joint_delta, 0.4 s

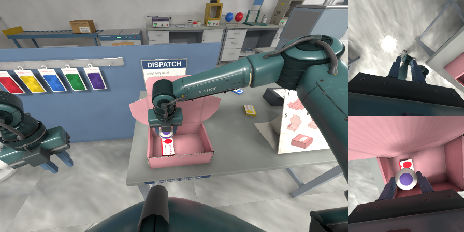R joints 103 16 -110 101 -95 71 -93, 458 -15 927, 25 0 -97, -1 -100 0, 55. L joints 82 77 -81 130 -90 93 -102, 333 300 952, -1 0 -100, 42 -91 -1, 28. Torso joints 381. Base. Head -6 42. Camera 112 -9 1316, 74 -8 -67, -11 -99 0

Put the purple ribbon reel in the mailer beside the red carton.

R488497491497487491505491 L500500500499500500500500 B500500500
